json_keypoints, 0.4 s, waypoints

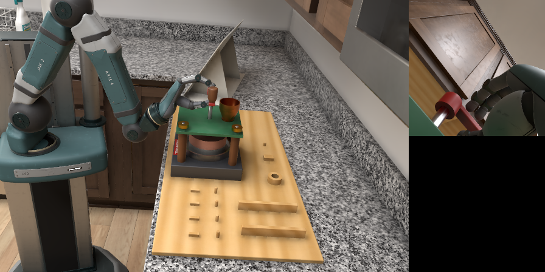R 256 467 1158, 46 88 7, -10 -3 99, 26, tips 16 26 124, 24 67 125, 6 67 125. Base. Camera 1142 134 1556, -82 30 -49, 31 95 8
{"arm": {"points": [200.9, 360.5, 1149.4, 258.6, 467.3, 1135.5, 254.0, 465.8, 1181.1], "thumb": [15.6, 26.1, 124.3], "index": [24.2, 67.0, 125.2], "middle": [6.4, 66.8, 125.3]}, "base": [0.0, 0.0, 0.000]}

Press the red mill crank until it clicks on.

{"arm": {"points": [189.9, 339.4, 1154.7, 248.1, 445.7, 1140.0, 243.5, 444.8, 1185.3], "thumb": [15.5, 26.2, 124.3], "index": [24.1, 66.8, 125.2], "middle": [6.2, 67.4, 125.3]}}
